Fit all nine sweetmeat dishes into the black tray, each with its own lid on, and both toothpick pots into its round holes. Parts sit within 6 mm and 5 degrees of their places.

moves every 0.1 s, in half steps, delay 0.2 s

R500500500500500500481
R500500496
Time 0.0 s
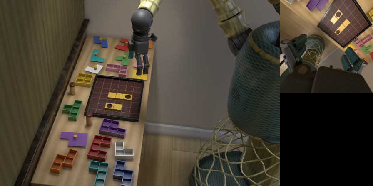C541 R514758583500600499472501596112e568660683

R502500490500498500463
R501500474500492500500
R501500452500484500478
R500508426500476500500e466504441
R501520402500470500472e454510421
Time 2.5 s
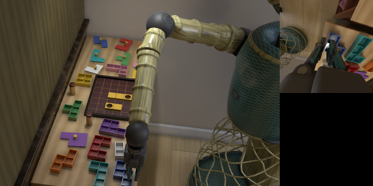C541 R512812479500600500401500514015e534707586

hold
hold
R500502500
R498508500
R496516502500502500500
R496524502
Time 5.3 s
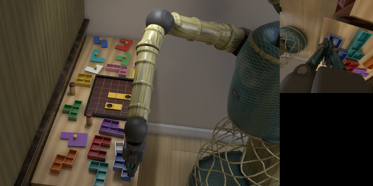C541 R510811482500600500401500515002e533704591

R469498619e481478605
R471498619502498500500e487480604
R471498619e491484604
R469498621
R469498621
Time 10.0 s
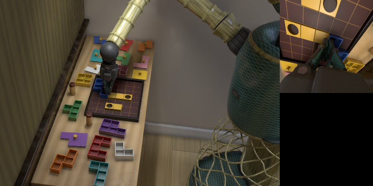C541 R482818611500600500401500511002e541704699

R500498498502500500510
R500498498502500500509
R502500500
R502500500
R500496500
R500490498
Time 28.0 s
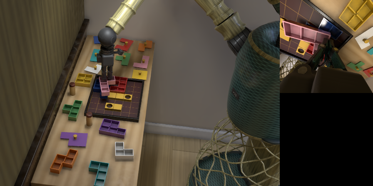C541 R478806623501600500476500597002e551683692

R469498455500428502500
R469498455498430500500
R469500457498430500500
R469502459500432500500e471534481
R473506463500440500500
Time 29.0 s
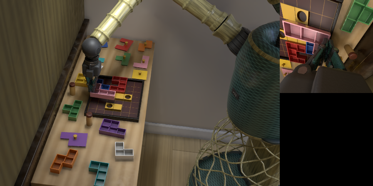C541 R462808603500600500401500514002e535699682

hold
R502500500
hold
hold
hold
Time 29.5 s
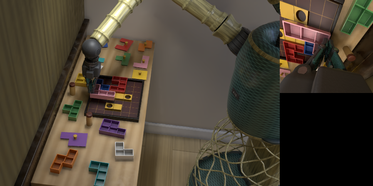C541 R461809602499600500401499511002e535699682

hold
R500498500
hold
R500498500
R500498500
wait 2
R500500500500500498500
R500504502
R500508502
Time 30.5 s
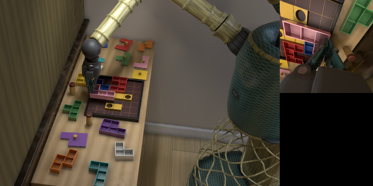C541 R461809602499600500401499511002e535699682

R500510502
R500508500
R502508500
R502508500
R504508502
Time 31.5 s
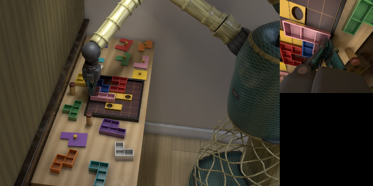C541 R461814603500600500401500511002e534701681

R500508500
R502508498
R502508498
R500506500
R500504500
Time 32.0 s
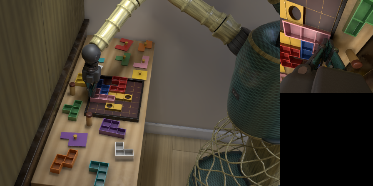C541 R461817603500600500401500511002e533703682

hold
R502500500
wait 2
R500500498500500500510
R500500498500500500509
hold
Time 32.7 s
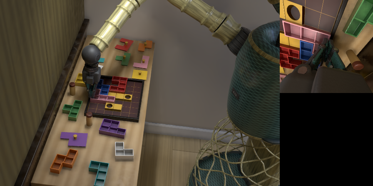C541 R462818603500600500401500511002e533703681

hold
R502498500
R502492500
R500484500
R500468498
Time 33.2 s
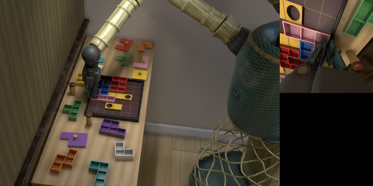C541 R461818603500600500401500511015e533703681

R502452496
R506444486500502500500e512478502
R511448472e508480492
R517464450500504500500e501478472
R522478429500504500500e495480456
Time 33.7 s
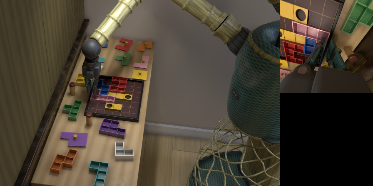C541 R462808602500600500401500512015e535699682

R528490417500504500500e489484442
R530498411500506500500e486488436
R530500409500506500500e486490432
R530500409500506500500e488490430
R530498409500506500500e492490432
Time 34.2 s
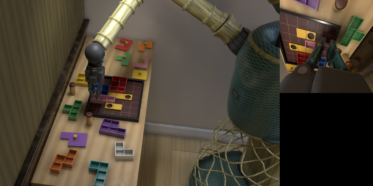C541 R467803586500600500401500515015e534694670

R530500413500506500500e492494432
R524502425500506500500e494496440
R520504439e495500452
R515512460
R507522480498502500500
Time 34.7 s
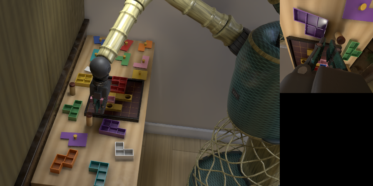C541 R475803560500600501402500522015e531692651

R502528492
R500532498
R500528500
R500520500
R500510500
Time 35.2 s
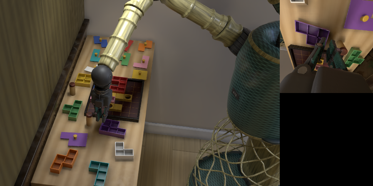C541 R476809554500600500403500523015e529694645

hold
hold
hold
R500508500500498502500
R500518500
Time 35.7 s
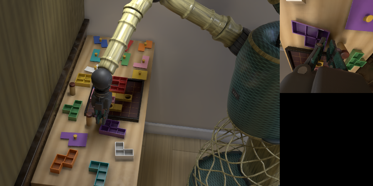C541 R476812554500600500403500523015e528695644

R500526498e492516494
R500528498e490518494
R500526500e492514494
R502518500e496510496
R502508500e498506498
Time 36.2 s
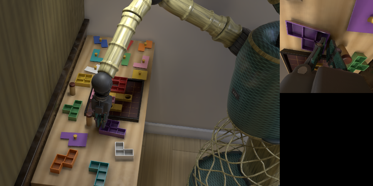C541 R476818553500600500402500522015e527698643

R500502500e500500498
R500500500500500500485e500500498
Re500500498
hold
hold
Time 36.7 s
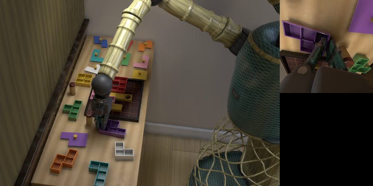C541 R476820553500600500402500522010e526699643

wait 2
R500492500
R500482500
R502462498
R502448500e510480512
R500440502e512478516
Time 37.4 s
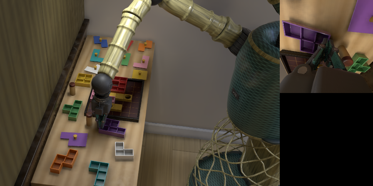C541 R476818554500600500402500522003e527698643

R498440504e512478516
R492442512500498500500e513478520
R487450522e511484526
R479466537500496500500e505496532
R471486549500494498500e501506538
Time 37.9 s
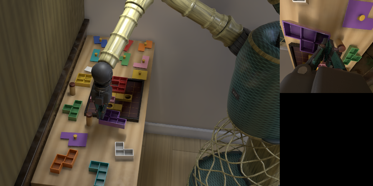C541 R475803555499600500402499521003e531691647

R465496553500494498500e499510540
R465498555500494500500e499512538
R465498557500494500500e499512538
R467498557500494500500e499514538
R467502553500494500500e499514532
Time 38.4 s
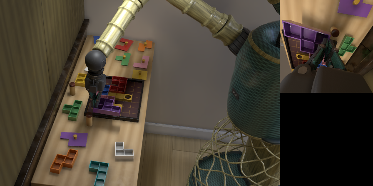C541 R469799566500600500401500517003e532692658

R471508545502496500500e499516526
R479516531e496516516
R489524520500498500500
R494530510
R498532502
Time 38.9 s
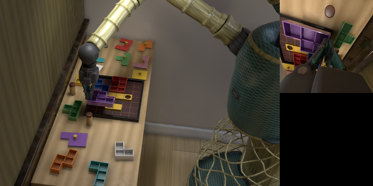C541 R460800581500600500401500512003e531697666

R500528498
R502520498
R502508500
hold
R500498500
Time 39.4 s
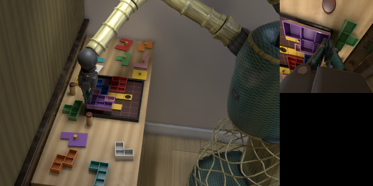C541 R459809582500600500401500512003e529700665

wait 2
R502500500
R502504500500498498500
R502508500
R500510500
R500508500
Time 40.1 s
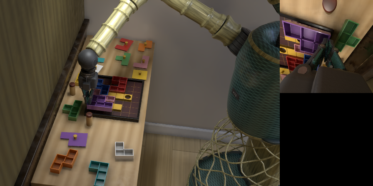C541 R459810583500600500401500511003e529700665

R500508500
R502508502
R502508502
R502508502
R500508502
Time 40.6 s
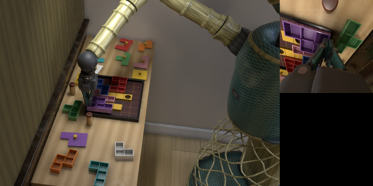C541 R459813583500600500401500511003e529701665

R500508500
R500508500
R502508498
R502508498e496508502
R500508498e496508502
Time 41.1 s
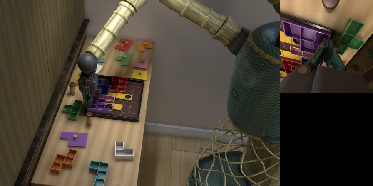C541 R459816584501600500401501511003e528703665

R500508500e496508500
R500506498e498504500
R502504498e500502502
hold
hold
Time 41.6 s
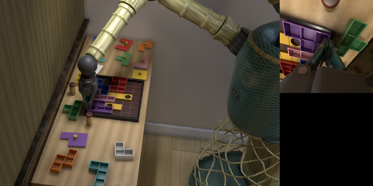C541 R459818584501600500401501511003e527704665

hold
R500500498500500500510
R500500498500500500509
hold
hold
R500498500
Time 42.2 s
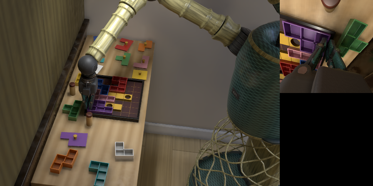C541 R459818583500600500401500511010e527704665

R502492500
R502478500
R500460500
R498456496
R494466490
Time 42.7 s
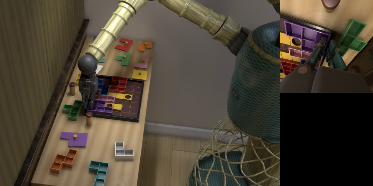C541 R459817583501600500401501511015e528703665

R486480482500502500500
R475490475500504500500e489510474
R471500469e485518464
R469504463500504502500e485518458
R469506465500504502500
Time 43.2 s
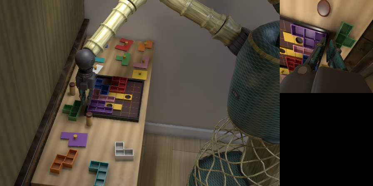C541 R456808580500600500401500512015e528701662

R473510471
R481514480500502500500
R490514488
R498510494
hold
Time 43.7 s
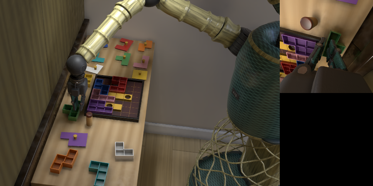C541 R448811572500600500401500515015e524706652

R500500500
hold
hold
hold
R500508502500500502500
R500518502
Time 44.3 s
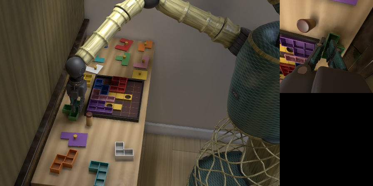C541 R448813571500600500401500515015e524707651

R500526502
R500528502
R500524502
R500518500
hold
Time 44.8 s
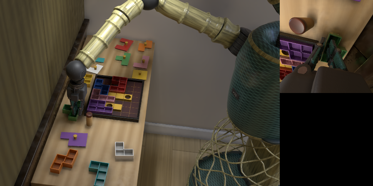C541 R447818572500600500401499515015e523709651

R502502498
R502500500500500500485
hold
hold
hold
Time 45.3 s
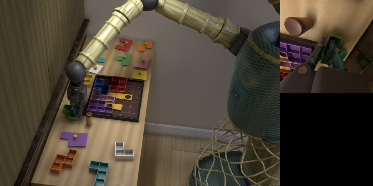C541 R448820572500600500401500515005e522710650

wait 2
R500492498e500500504
R500482498e502496508
R502466500e508484510
R508452504500496502500e512474514
R524446509500484500500e517466526
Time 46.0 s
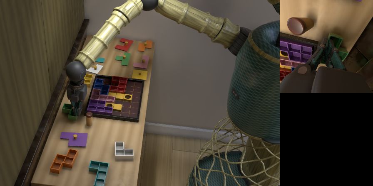C541 R447818572500600500401500515002e522710651

R540450515502470500500e519466540
R561468524502456500500e519474556
R577486532500444498500
R587494538500436498500
R591496540502432498500e526490575
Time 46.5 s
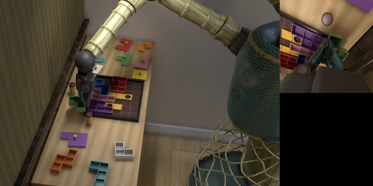C541 R456807575499600500400499494002e527702660

R593498540502432498500e524498575
R593500538502432498500e526500573
R593500538500432498500e528500571
R595502540500432498500e528506569
R593500538502432498500e528508567
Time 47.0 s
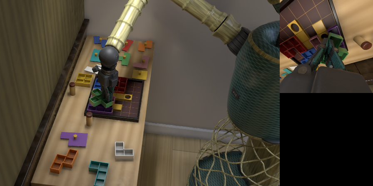C541 R484806586499600500428499431002e535699681

R589502538502434498500e526510561
R577506532502444496500e521512549
R561510524502456498500e515512538
R538512515500472498500
R520510507500484498500
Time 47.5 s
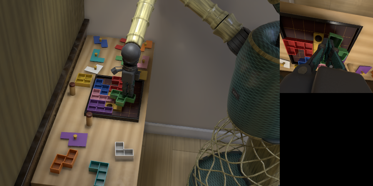C541 R507807595499600500478500402002e543701698

R508508502
hold
hold
hold
R500502500
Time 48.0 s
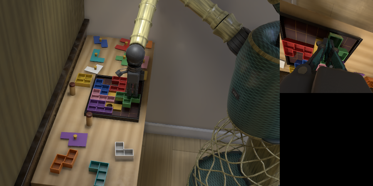C541 R511809597500600500489500401002e544703702

R500506500
R500508498
R500508498
R500508500
R500508500
R500508498
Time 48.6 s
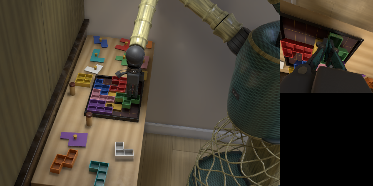C541 R511811597500600500489500401002e543703701

R498508498
R498508500
R500510500
R500510500
R500508500
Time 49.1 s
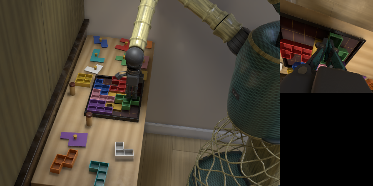C541 R511813597500600500489500401002e542704700

R500508500
R500508500
R500508500
R500508500
R500506498
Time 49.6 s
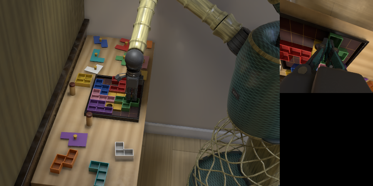C541 R510816597500600500489500401002e541705700

R500504498
hold
hold
R500502500500500500510
R500502500500500500509
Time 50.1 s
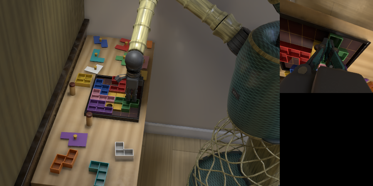C541 R510818597500600500489500401002e541705699

hold
hold
hold
R502496500
R502486500e504500506
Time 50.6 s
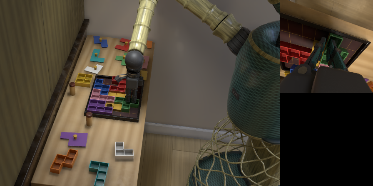C541 R510818597500600500489500401015e541705699

R500470498e508494508
R500458496e510486506
R498462486e504484494
R493474470e493486476
R483486444e477486447
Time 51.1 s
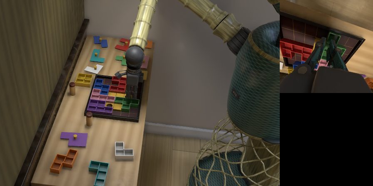C541 R510811596500600500489500401015e543704701

R474496421e464488419
R471500399500502500500e457492399
R469500387e457498389
R467500383e461502387
R465500383e465506387
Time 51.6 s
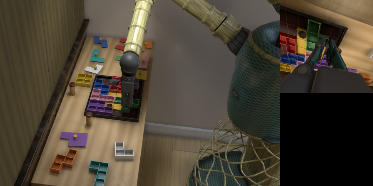C541 R504809577500600500488500401015e535700684

R465498383e471510389
R465500385e475514391
R467500383498502502500e479518391
R465500383e485520390
R465498383e489526390
